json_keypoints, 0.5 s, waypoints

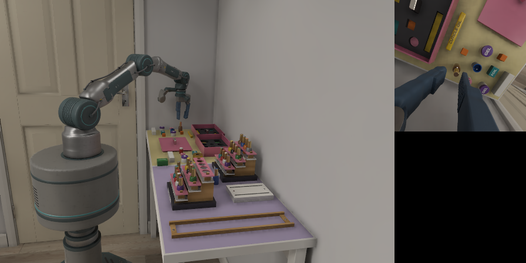R 689 308 875, -4 1 -100, -98 21 4, 30. Base. Camera -228 -1253 1305, 54 80 -28, 83 -55 3
{"arm": {"points": [693.2, 307.5, 994.6, 713.2, 303.1, 873.7, 663.9, 313.8, 875.7]}, "base": [0.0, 0.0, 0.000]}

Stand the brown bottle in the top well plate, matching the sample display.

{"arm": {"points": [695.6, 305.1, 959.9, 716.1, 301.5, 839.1, 666.7, 311.7, 840.9]}, "base": [0.0, 0.3, 0.000]}
